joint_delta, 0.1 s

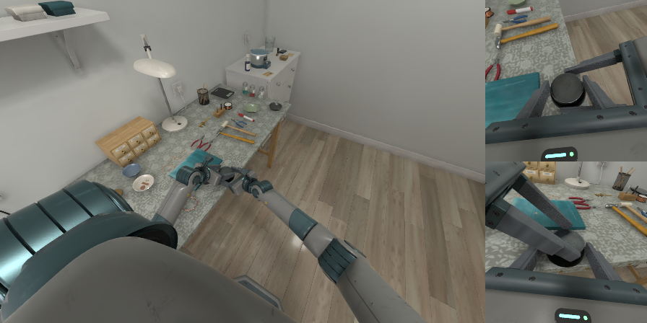R joints 39 -9 -78 62 -125 19 -21, 533 390 19, 22 87 -44, 97 -24 0, 89. L joints -12 17 15 120 -152 62 -9, 535 394 43, 76 -5 -65, -7 -100 0, 76. Torso joints 761. Camera 121 43 733, 56 34 -76, 52 -86 0

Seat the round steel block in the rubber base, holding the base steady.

R499500501502499502502499 L497500501501501500500490
